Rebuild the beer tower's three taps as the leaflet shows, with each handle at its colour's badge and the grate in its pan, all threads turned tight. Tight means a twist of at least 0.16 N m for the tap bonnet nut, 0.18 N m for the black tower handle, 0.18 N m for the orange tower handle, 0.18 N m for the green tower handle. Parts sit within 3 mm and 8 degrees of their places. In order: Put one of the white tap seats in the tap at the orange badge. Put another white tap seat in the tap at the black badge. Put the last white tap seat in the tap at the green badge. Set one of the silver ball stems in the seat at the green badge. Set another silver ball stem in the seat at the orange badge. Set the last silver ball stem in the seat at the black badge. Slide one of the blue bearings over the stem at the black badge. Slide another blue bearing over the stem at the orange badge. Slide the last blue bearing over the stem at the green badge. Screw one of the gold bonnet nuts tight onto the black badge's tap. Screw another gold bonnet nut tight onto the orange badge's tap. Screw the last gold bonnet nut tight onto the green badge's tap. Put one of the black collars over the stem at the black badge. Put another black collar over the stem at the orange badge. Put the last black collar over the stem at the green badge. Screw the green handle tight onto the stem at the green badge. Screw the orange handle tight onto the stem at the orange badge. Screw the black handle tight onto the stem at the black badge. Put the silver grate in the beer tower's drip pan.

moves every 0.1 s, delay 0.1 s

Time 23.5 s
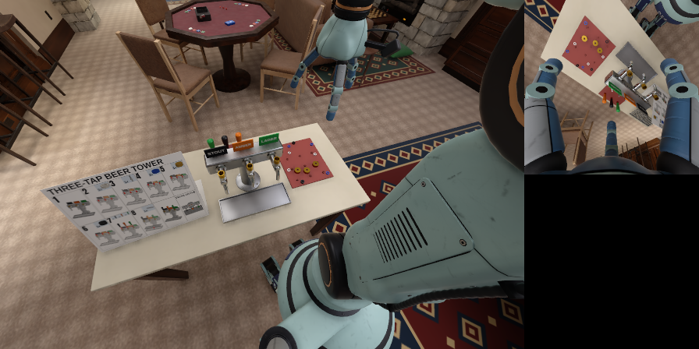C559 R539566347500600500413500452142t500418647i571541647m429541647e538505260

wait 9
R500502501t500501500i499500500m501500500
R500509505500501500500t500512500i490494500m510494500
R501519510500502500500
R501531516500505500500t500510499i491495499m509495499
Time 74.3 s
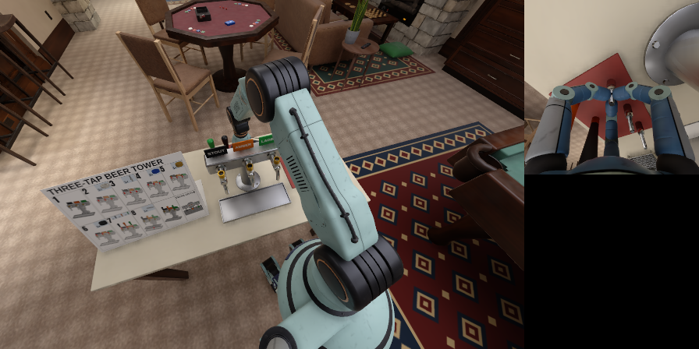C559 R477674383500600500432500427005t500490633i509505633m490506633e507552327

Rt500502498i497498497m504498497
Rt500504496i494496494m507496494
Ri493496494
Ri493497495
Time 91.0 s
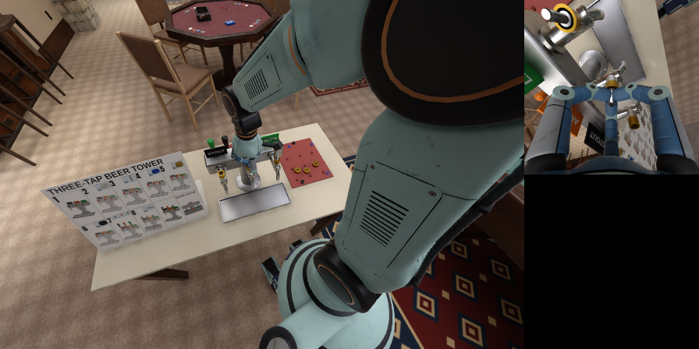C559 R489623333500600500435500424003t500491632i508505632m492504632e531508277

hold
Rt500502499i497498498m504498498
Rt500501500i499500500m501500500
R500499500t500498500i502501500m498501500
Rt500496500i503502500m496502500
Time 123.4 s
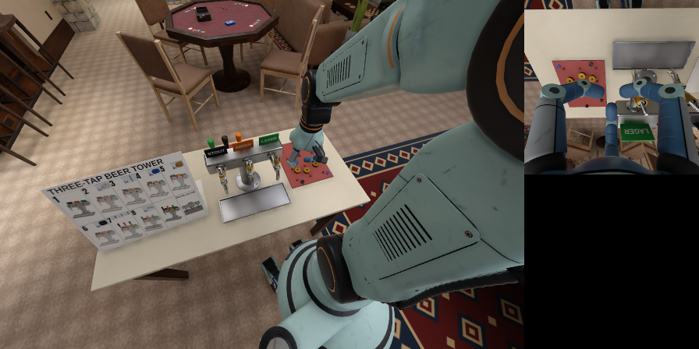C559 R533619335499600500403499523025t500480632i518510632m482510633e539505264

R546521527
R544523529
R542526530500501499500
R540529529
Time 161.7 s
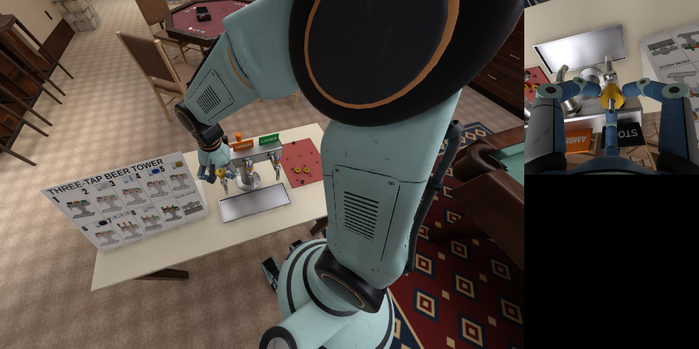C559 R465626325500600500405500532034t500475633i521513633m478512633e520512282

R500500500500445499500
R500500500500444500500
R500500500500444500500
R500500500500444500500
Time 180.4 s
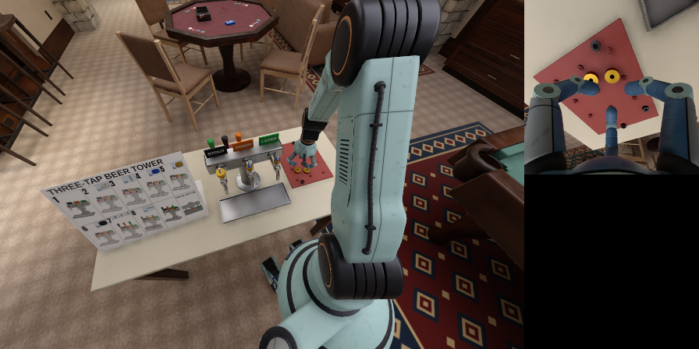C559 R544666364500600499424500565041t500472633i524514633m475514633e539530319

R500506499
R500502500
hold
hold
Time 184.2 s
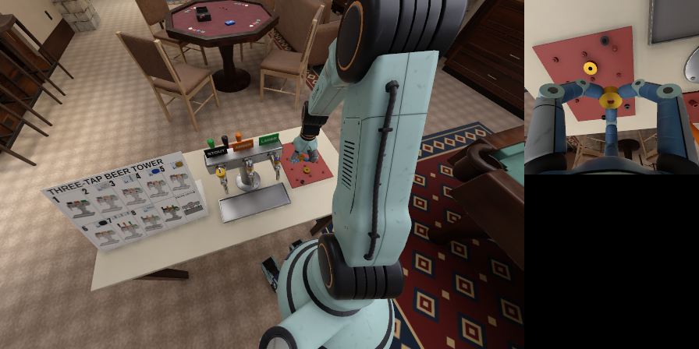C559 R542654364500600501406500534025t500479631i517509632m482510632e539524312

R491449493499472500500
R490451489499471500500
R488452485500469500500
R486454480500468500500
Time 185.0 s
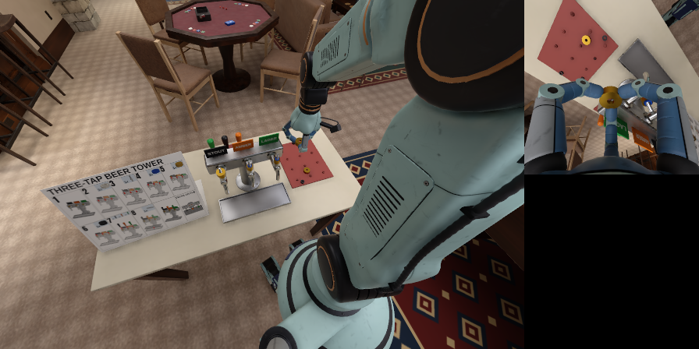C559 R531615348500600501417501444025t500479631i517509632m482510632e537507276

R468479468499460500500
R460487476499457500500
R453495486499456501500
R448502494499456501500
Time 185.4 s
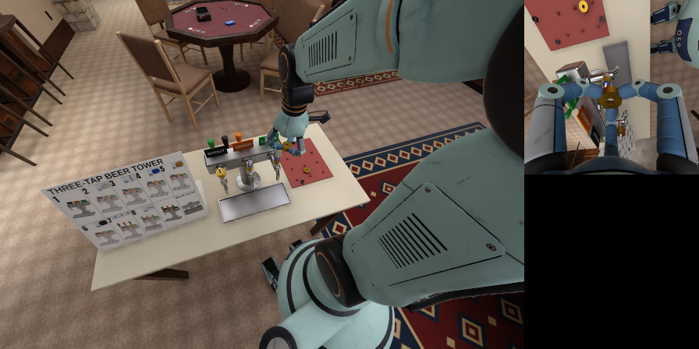C559 R516607336501600501464501407025t500479631i517509632m482510632e540505262

R448508498499459501500
R452515496499463501500
R457519494499467501500
R471519494500477501500
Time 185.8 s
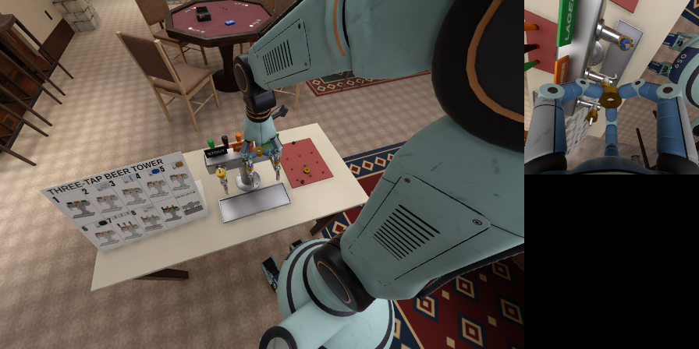C559 R496611334501600500523500403025t500479631i517509632m482510632e537506269

R484517496500486501500
R494511498500494501500i490496495m510493494
R498505499500498501500
hold
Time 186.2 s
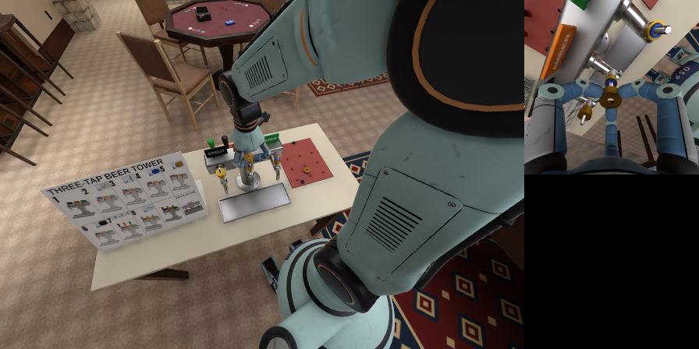C559 R489616333500600500541500409025t500479631i517509632m481510632e533507274

hold
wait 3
R500501500
R500503499
R500505499
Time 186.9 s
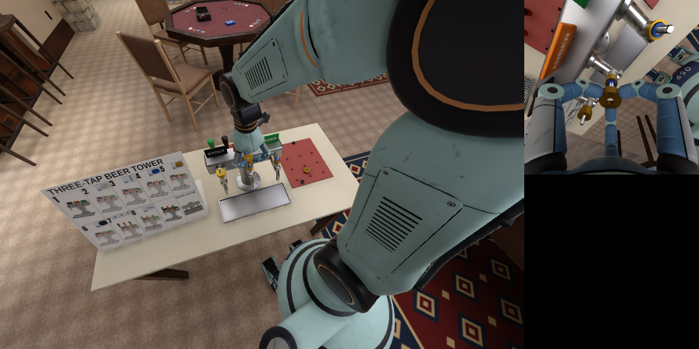C559 R489617333500600500541500409025t500478631i516509632m481509632e533507274

R500506499
R500506500
R500505500
R500505500
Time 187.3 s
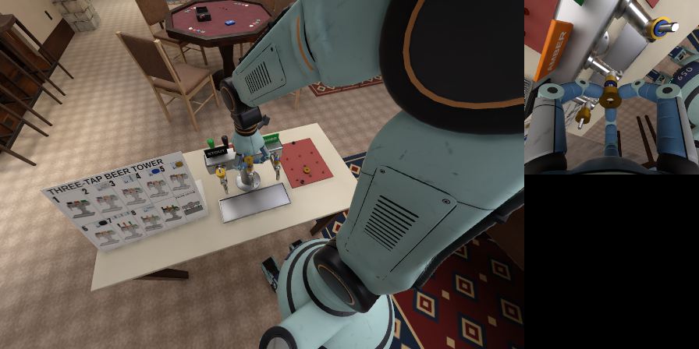C559 R489619332500600500541500409025t500478631i516509632m481509632e532507275

R500506500
R500506500
R500505500
R500505500
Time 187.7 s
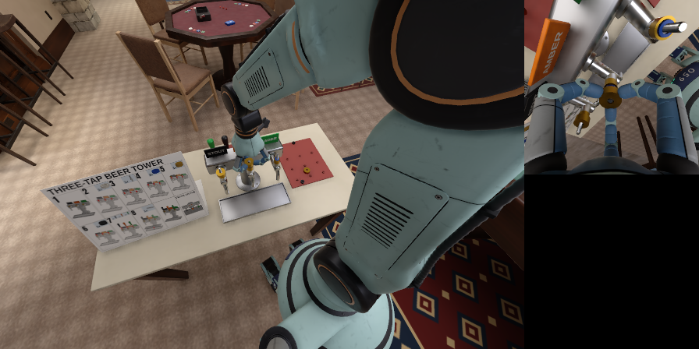C559 R489622332500600500541500409025t500478631i516509632m481509632e531508276

R501506500
R501505500
R500504500
R499504500t500506498i491496495m510494493
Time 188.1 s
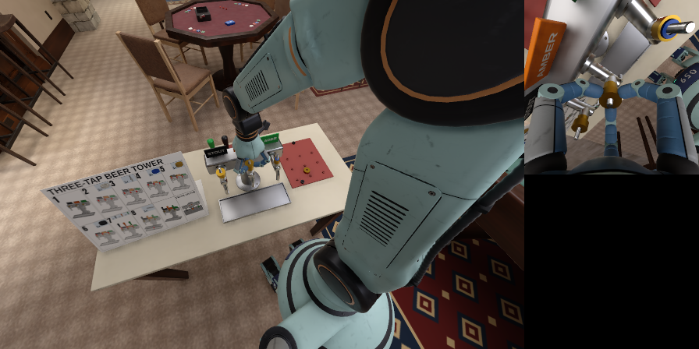C559 R490624332500600500541500409025t500478631i516509632m481509632e531508277

R500504500
R500503500
hold
R500500500
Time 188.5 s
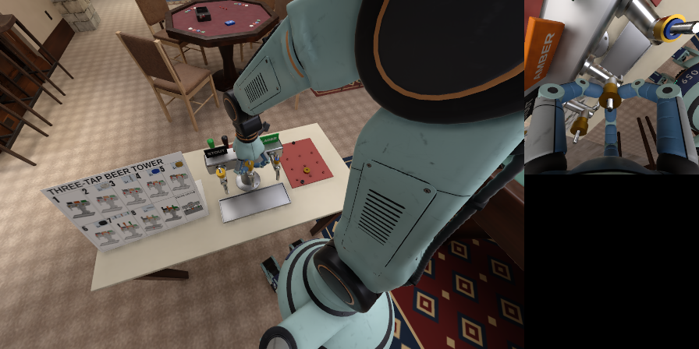C559 R489625332500600500541500409025t500478632i516509632m481509631e530508278

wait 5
R499500500500523500500
R499500500500546500500t500505497i493496496m509495495
R499500500500555500500m508495495
R499500501500555500500i493497497m507495496
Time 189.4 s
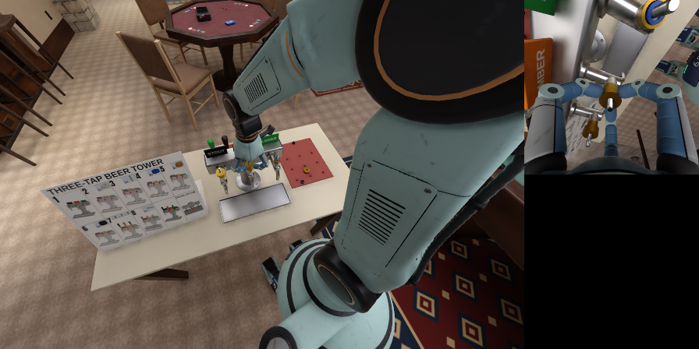C559 R489625332500600500508500400025t500478632i517508632m481509631e530508278

R499500501500555500500t500504498i493498497
R500501501500556500500
R500501501500556500500i494498497
R500500501500556500500m506495496
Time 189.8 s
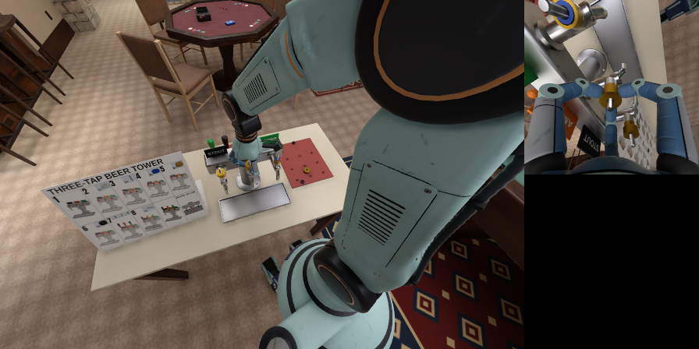C559 R489625332500600500432500426025t500478632i517509632m482510631e530508278

R500500501500556500500
R500501501500556501500
R501501501500555501500
R501500501499555500500
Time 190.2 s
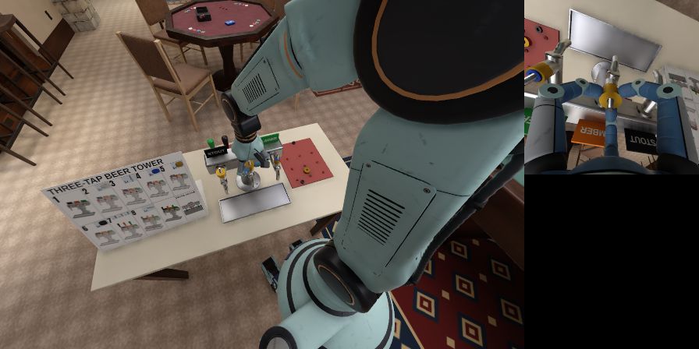C559 R489625333500600501400500501025t500478632i517509632m482510631e530509278

R501500501499556500500
R501501501500556500500
R501501500500556500500
R501500500500555500500
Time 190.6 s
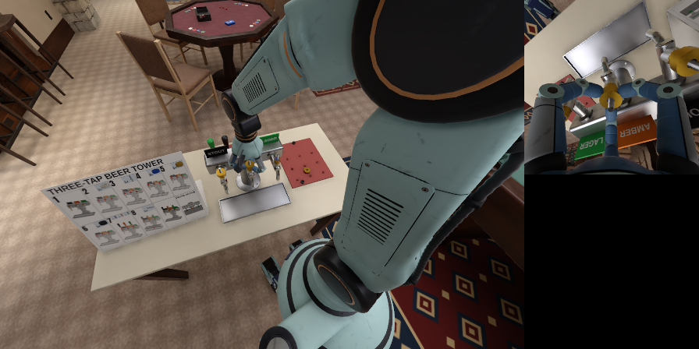C559 R489625333500600500434500575025t500478632i518509632m482510631e530509279

R501500500500556500500
R501501499500556500500
R501501499500556500500
R501500499500555500500
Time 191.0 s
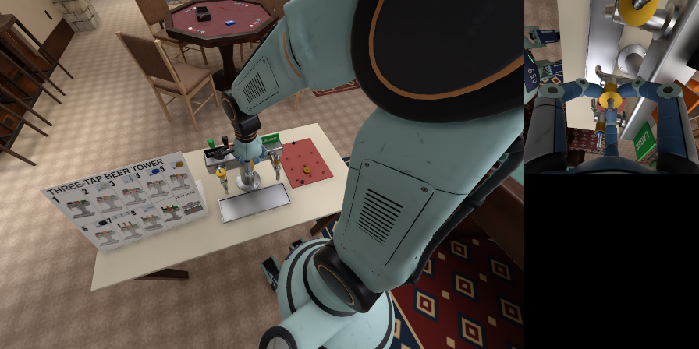C559 R489625333500600500511500599025t500478632i517509632m482510631e530509279

R501500499500555501500
R500501499500555501500
R500500499500556500500
R500500499500556500500
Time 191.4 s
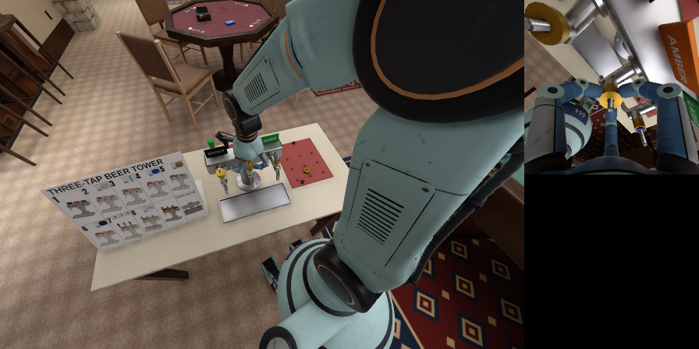C559 R489626333500600500580500560026t500478632i517509632m482510631e530509278

R500501499500555500500
R499501499499556500500t500503499i495499498m504496498
R499500499499556500500t500501499i498500499m501499499
R499500500500548500500t500499500i501500500m499500500
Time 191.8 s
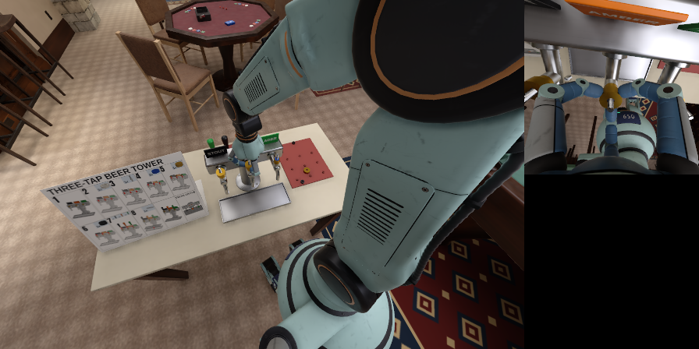C559 R489626333500600500598500480026t500478632i518509632m482510631e530509279

R499501500500509500500t500497500i503501500m497501500
R499501500500468500500t500497500
R500500500501448500500i501501500m498501500
R500500500501445500500m500501500
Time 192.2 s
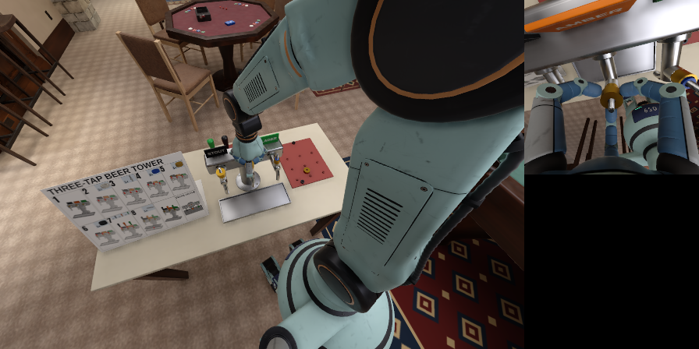C559 R489626333500600500594500465031t500476632i520510633m479511631e530509279

R500500500500444500500i502502500
R500500500500444500500
R500500500500445500500m500500501
R500500500500445500500i500501500m499500501
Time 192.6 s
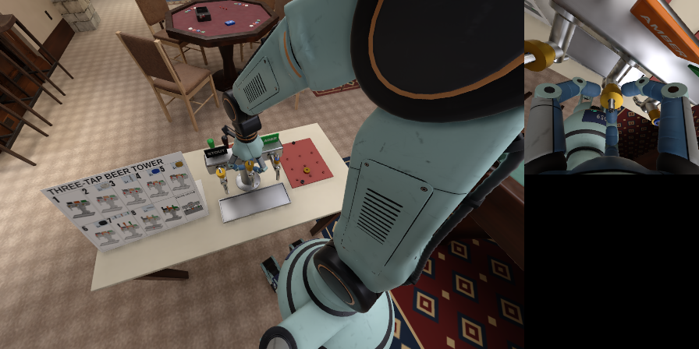C559 R489626333500600500589500546034t500475632i522511633m479512631e530509279

R500500500500445500500
R500500500500445500500
R500500500500445500500m500501500
R500500500500444500500
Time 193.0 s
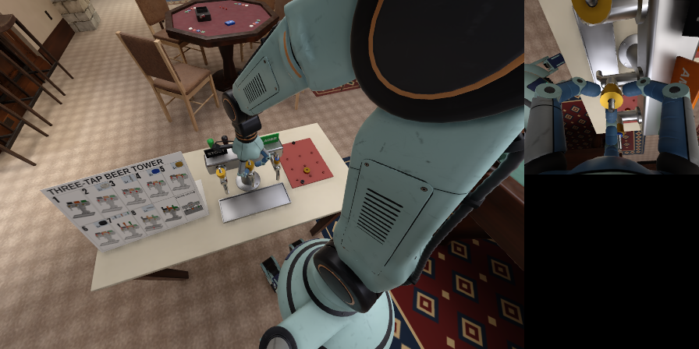C559 R489626333500600500527500596034t500475632i522512633m478512632e530509279

R500500500500445500500
R500500500500445500500
R500500500500444500500
R500500500500444500500
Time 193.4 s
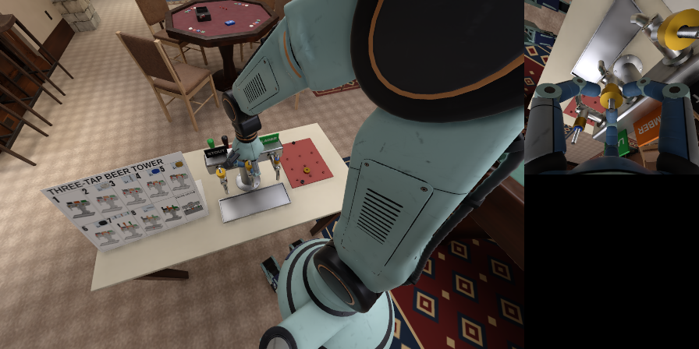C559 R489626333500600500447500585035t500475632i522512633m479513632e530509279

R500500500500445500500
R500500500500445500500
R500500500501444500500
R500500500501444500500
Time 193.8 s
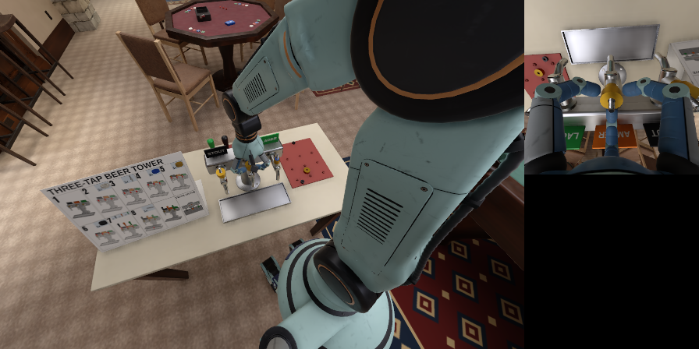C559 R489626333500600500402500518035t500475632i522512633m479513632e530509279

R500500500500444500500
R500500500500445500500
R500500500500445500500
R500500500500444500500
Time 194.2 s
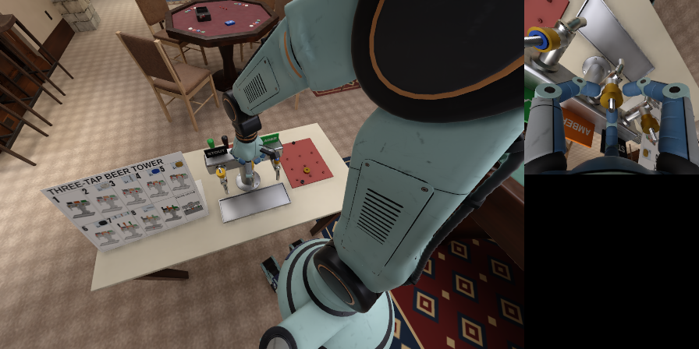C559 R489626333500600500421500439035t500475632i522512633m479513632e530509279

R500500500500444500500
R500500500501444500500t500505500i496498500m504497500
R500500500501444500500
R500500500500448500500i496498500
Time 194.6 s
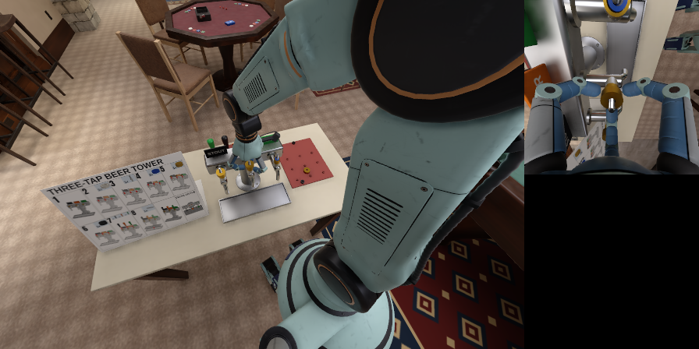C559 R489626333500600500492500400033t500476632i521512633m479512632e530509279

R500500500500468500500t500498500i498499500m500500501
R500500500500488500500t500500499i497498498m503499498
Rt500503498i495496496m506497496
Rt500505497i493495495m508496495
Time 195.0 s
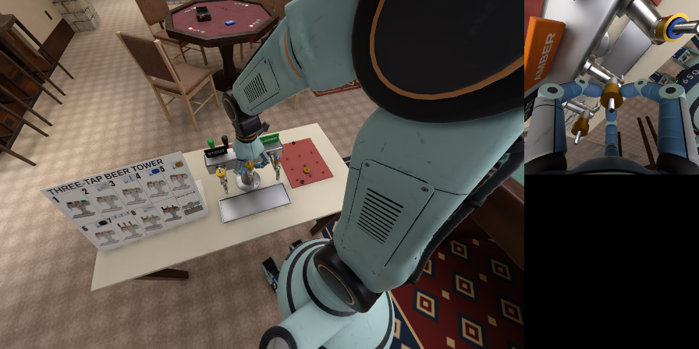C559 R489626333500600500541500409029t500477632i519511633m481511633e530509279

R500500500500504500500t500504498
R500499500500523500500
R500499500500544500500
R500499501500554500500i493497497m506496497
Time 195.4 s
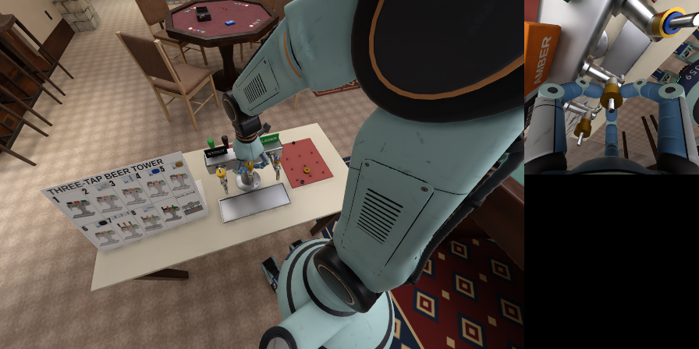C559 R489626333500600500528500404026t500478631i518510632m482510632e530509279

R500499501500555500500i493498497
R500500500500556500500
R500500500500556500500
R500500500500556500500i493498496
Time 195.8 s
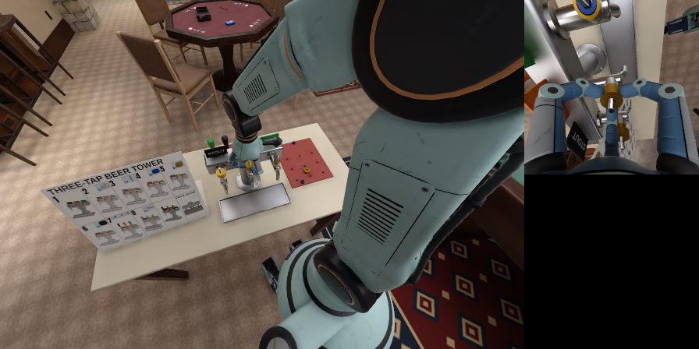C559 R489626333500600500449500414026t500479631i518510632m482511632e530509279

R500500500499555500500
R500499500499556500500
R500499500500556500500
R500500500500555500500
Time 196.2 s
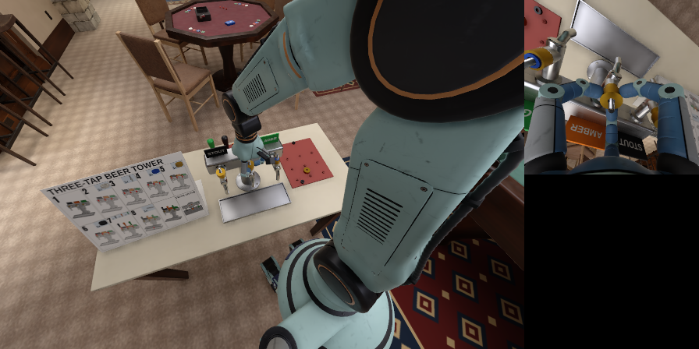C559 R489626333500600500402500481026t500479631i518510632m482511632e529509279

R501500500500556500500
R500500500500556500500
R500499500500556500500
R500499500500556501500i493499496m505495496
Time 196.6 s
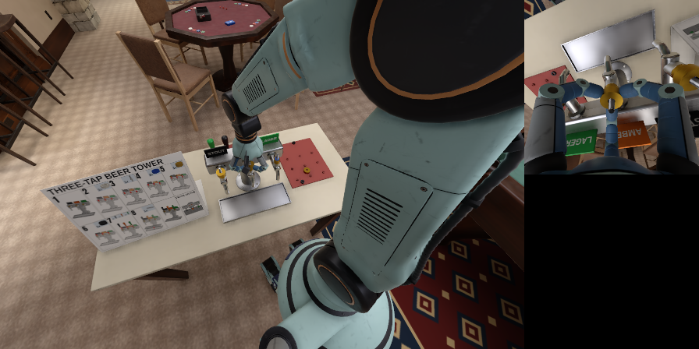C559 R489626333501600500419500559026t500479631i518510632m482511632e529509279

R500500500500556501500
R500500500500556500500
R500499500500555500500
R500499500500555500500
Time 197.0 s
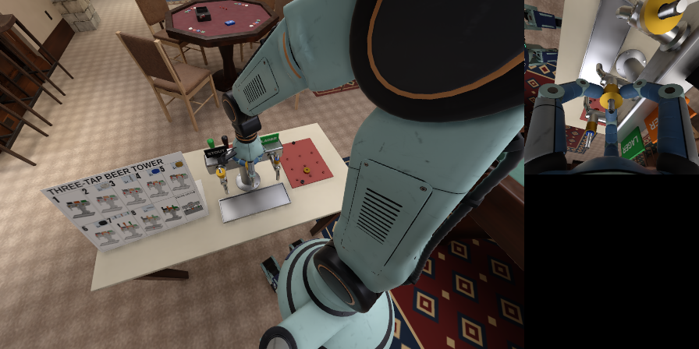C559 R489626333500600500490500599026t500479631i517511632m482510632e529509279

R500500500500555500500
R500500500500555500500
R500499500500556501500
R500499500500556501500
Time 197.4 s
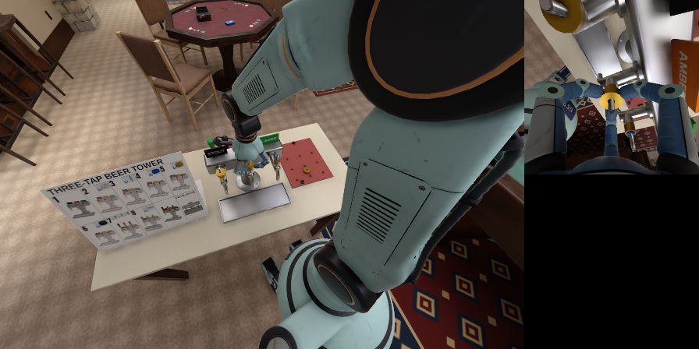C559 R489626333501600500566500575026t500479631i517511632m481510632e529509279

R500500500500555500500
R500500500500555500500
R500499500500556500500i495499498m505497497
R500499500500555500500t500501499i498499499m502499499
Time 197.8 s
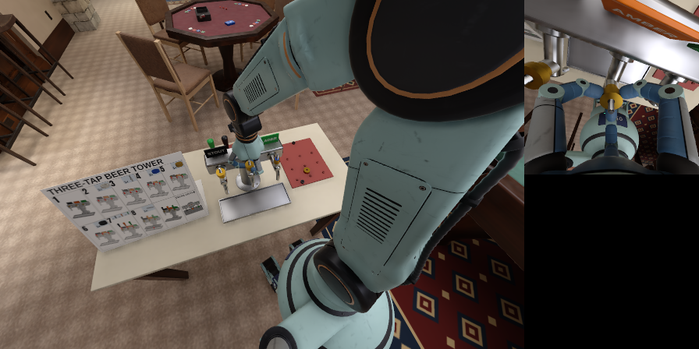C559 R489626333500600500600500501026t500479631i517511632m481510632e529509279

R500499500500548500500t500499500i501500500m499500500
R500500500500510500500t500497500i503502500m497501500
R500500500500468499500t500497500
R500500500500448499500
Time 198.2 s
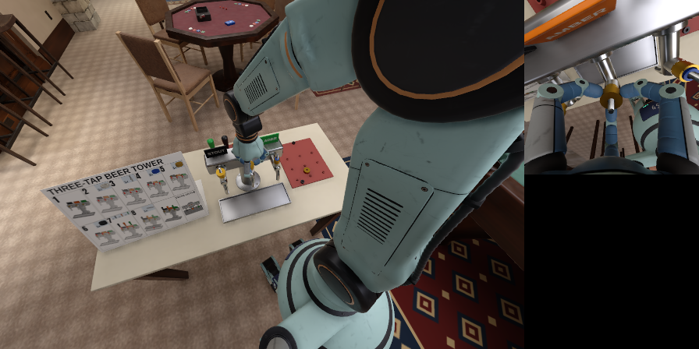C559 R489626333499600500586501449029t500477632i519511632m480511632e530509279

R500500500500444500500
R500500500500444500500i501500500m499501500
R500500500500444500500t500499501i501500500
R500500500500445500500
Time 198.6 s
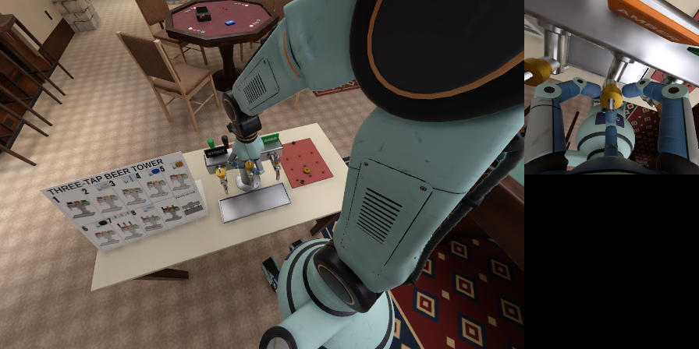C559 R489626333500600500597500526033t500475631i520513632m478511632e529509279

R500500500500445500500i501500501
R500500500500444500500m500501500
R500500500500444500500
R500500500500444500500
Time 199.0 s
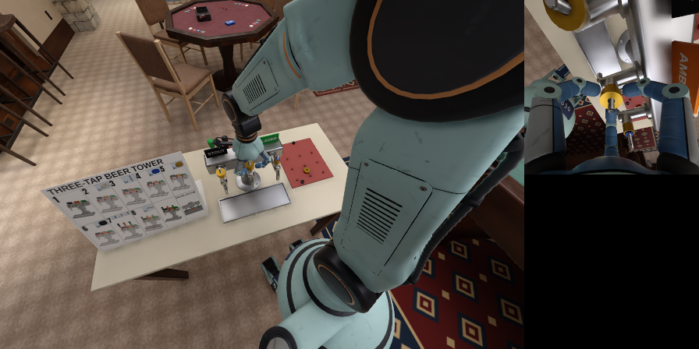C559 R489626333500600500546500589035t500474632i522513633m478512632e529509279

R500500500500444500500
R500500500500444500500
R500500500500445500500
R500500500500445500500
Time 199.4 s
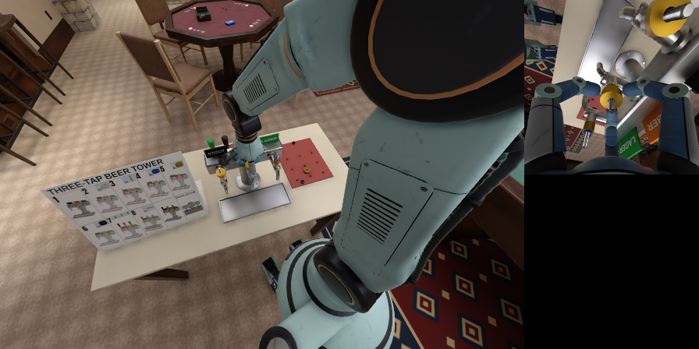C559 R489626333500600500465500594035t500474632i522513633m478513632e530509279

R500500500500444500500
R500500500500445500500
R500500500500445500500
R500500500500445500500
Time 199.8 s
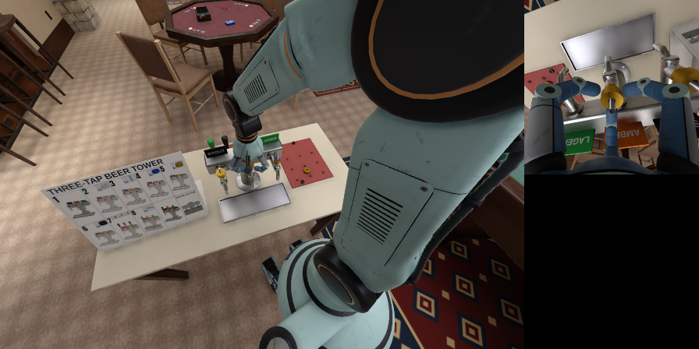C559 R489626333500600500407500537035t500474632i522513633m478513632e530509279

R500500500500444499500
R500500500501444500500
R500500500500445500500
R500500500500445500500
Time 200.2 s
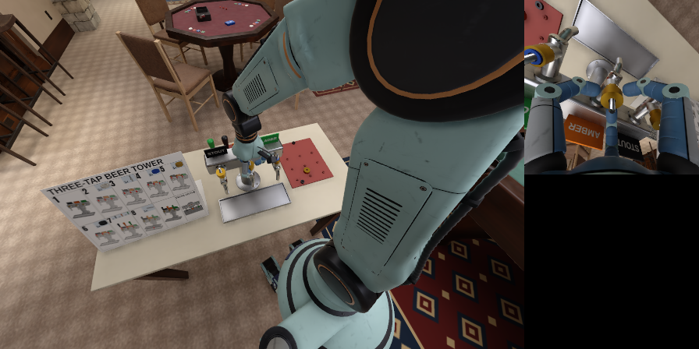C559 R489626333500600500410500456035t500474632i522513633m478513632e530509279

R499500500500445500500
R500500500501444500500
R500500500501445500500t500505500i495497499m504498500
R500500500500444500500
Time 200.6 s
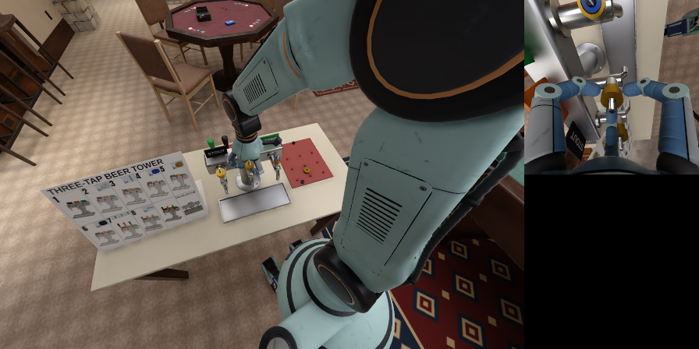C559 R489626333500600500471500404035t500474632i522513633m478513632e530509279

R500500500500448500500t500505500i496497500m504498500
R500500500500467500500t500498500i501500500m504497500
R500500500500488500500t500500499i498498498m502499498
Rt500502498i495497496m504498497
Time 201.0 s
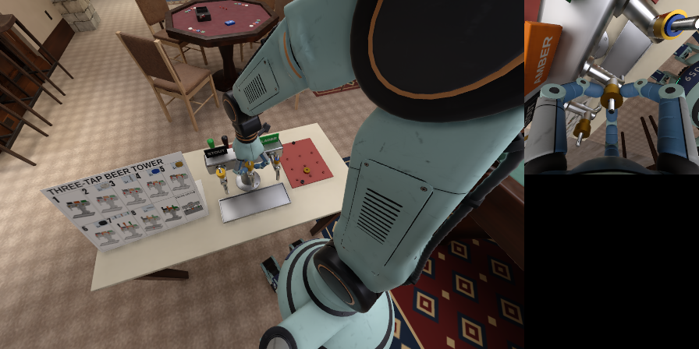C559 R489626333500600500539500408028t500478633i519511633m481511633e529509279

Ri496497498
R500500500500504500500t500501500i497498499m502499499
R500499500500523500500t500501499i497498498m503499498
R500499500500544500500t500502499i496498498m504498498
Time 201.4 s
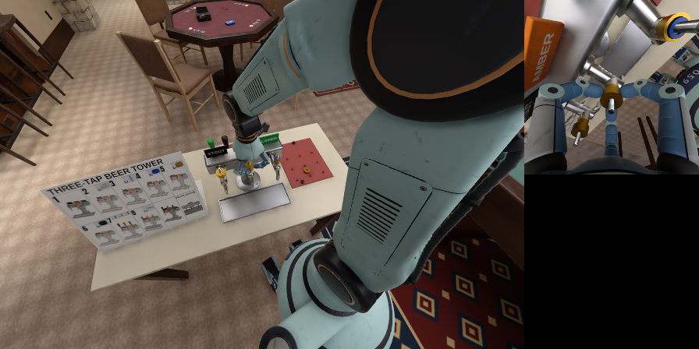C559 R489626333500600500539500408027t500478632i518511632m482510632e529509279

R500500500500554500500i494498497
R500500500500555500500t500503499m505496497
R500500500500556500500t500504498i493498496
R500500500500555500500m506495496
